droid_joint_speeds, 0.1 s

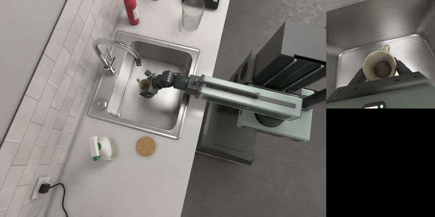R joints 90 32 0 -57 0, 53 -692 811, 0 -55 -84, -100 0 0, 78. Torso joints 526. Camera 431 -469 1979, -23 -7 -97, -26 97 -1

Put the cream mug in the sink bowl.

[-0.01, -0.019, 0.00, 0.07, 0.00, 0.38, -0.059]
